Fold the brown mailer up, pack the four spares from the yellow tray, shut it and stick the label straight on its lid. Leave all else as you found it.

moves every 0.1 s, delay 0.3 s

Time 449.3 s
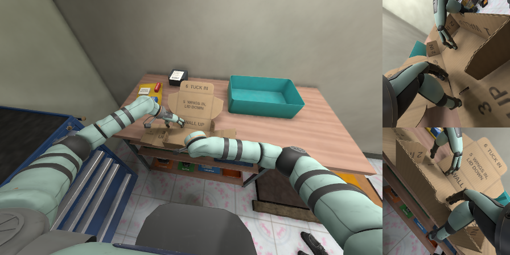C552 R500637327499600494502506600081t513494603i518588605m503589605e573591289 L475635359506598517400506503060t513497604i518425605m503424605e406586298 E506546

L488492492497497498500
Rm499507501 L478488489495495495500t500494500i500506500e475492488
L468489491494494493500t500496500m500505500
L465487495493493494500t500490500i499506500m500503500
Rm499507500 L469480499494493496500t501478497i499514498m500507499
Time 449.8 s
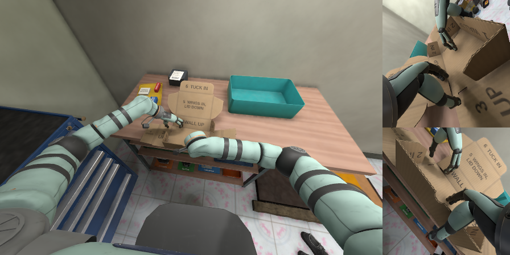C552 R499637327499600494502506600081t513494603i518588605m504589605e573591289 L471633356508599515400508499051t513493604i518430605m503428605e400584295 E506546

Rt501500500 L475474502494493497500t500501500i500499500m500501500
L480470504493492497500
Rm500507499 L488474505489491495500
Rm500508499 L499485506484489490500
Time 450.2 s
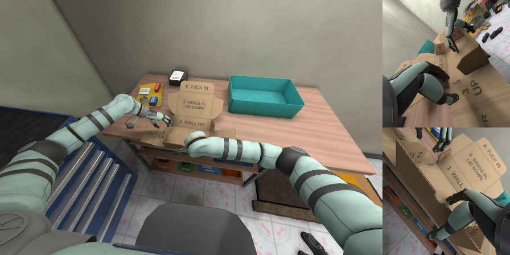C552 R500637327499600495502505600081t513494603i518588605m503589606e573591289 L457626354515599507402515487029t514478604i517440604m503433605e390579289 E506546

L507495506480486485500
Rt499500500 L511500506477484481500
L513502506475484480500
L514502505474483479500
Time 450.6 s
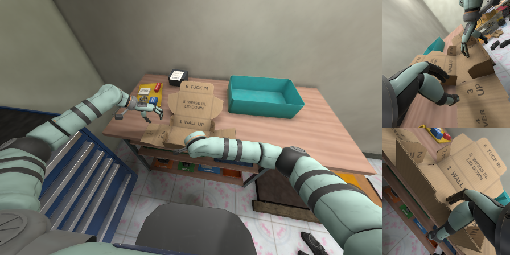C552 R500637327499600494502506600081t514494603i518588605m504590605e573591289 L454617356527596491408523468044t513489604i518432605m503432605e390577290 E506546

L515502505473482478500e514529494
Rm499508500 L515504504473482478500e519538488
L515504504474482479500e519537485
L515504503474483479500e516531483
